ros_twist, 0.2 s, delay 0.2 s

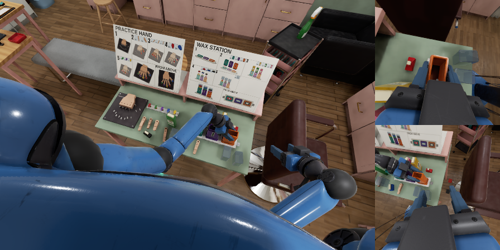R 395 -271 300, 62 25 -74, 38 -93 0, 60. L 495 -102 102, 1 -66 -75, -100 -1 -1, 46. Base. Camera 90 20 901, 43 14 -89, 31 -95 0

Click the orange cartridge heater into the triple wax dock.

right_twist: {linear: {x: 0.000, y: 0.000, z: 0.000}, angular: {x: 0.00, y: 0.00, z: 0.00}}
right_gripper: {position: 0.060}
left_twist: {linear: {x: 0.000, y: 0.000, z: 0.000}, angular: {x: 0.00, y: 0.00, z: 0.00}}
left_gripper: {position: 0.060}
cmd_vel: {linear: {x: 0.000, y: 0.000}, angular: {z: 0.00}}
